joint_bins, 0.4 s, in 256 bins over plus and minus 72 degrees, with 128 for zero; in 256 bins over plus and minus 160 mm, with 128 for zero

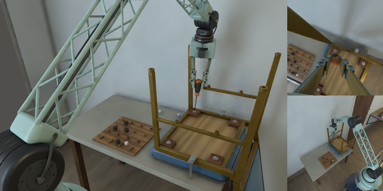R joints 54 46 78 6 54 -26, 604 -730 290, 10 2 -100, -52 -85 -7, 32. Torso joints 46. Base. Camera -447 -189 803, 87 -20 -44, -25 -97 -6

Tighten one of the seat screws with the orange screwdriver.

128 128 129 127 126 65 0 128 128 128 128
